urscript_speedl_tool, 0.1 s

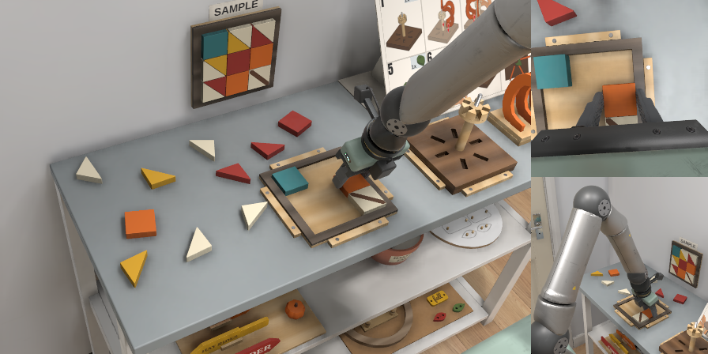R 221 794 813, -17 94 30, 87 0 49, 49. Camera 823, 6 70 71, 100 -8 0

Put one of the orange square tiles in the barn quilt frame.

speedl(in_tool([0.000, 0.000, 0.000, 0.00, 0.00, 0.00]), a=5)
rq_move(108)
